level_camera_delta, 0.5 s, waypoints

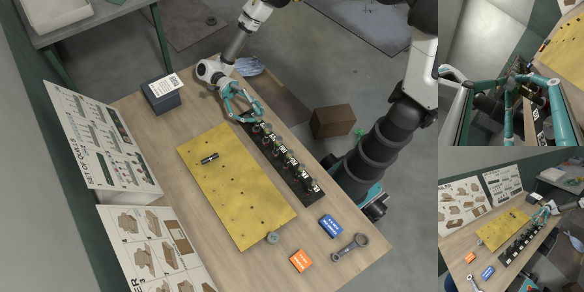R 97 835 593, 59 -8 -80, 3 100 -8, 22, tips 0 -15 200, 19 5 198, -18 3 198. Base. Camera 946, -3 87 50, 100 4 0

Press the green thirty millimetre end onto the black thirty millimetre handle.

R501503500501500500486t500520493i482496494m520495494 B500501500
